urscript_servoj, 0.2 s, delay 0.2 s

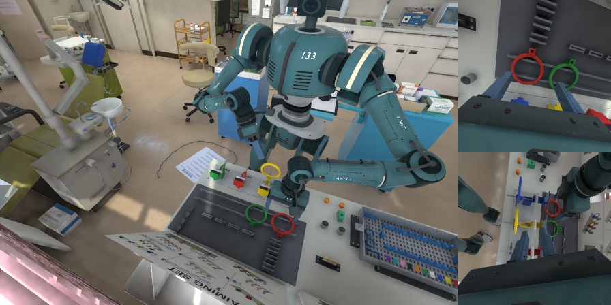R joints 48 16 -58 116 62 -88 -52, 348 73 1020, 1 55 -84, 74 56 37, 24. L joints 49 53 -67 111 61 -84 75, 418 230 896, 9 -3 -100, 36 -93 6, 88. Torso joints 473. Base. Camera 813 362 1533, -53 -50 -69, -69 73 0
servoj([0.8313, 0.2766, -1.0043, 2.0321, 1.0853, -1.5282, -0.9008]) # right
rq_move(198) # right
servoj([0.8554, 0.9258, -1.1688, 1.9326, 1.0697, -1.4606, 1.3081]) # left
rq_move(52) # left
set_torso([0.473])
set_base([0.000, 0.000, 0.0000])

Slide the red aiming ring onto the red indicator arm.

servoj([0.9640, 0.2844, -1.0186, 2.0451, 1.0303, -1.4671, -1.1853]) # right
servoj([0.8233, 0.9358, -1.2115, 1.9343, 0.9467, -1.4331, 1.3057]) # left
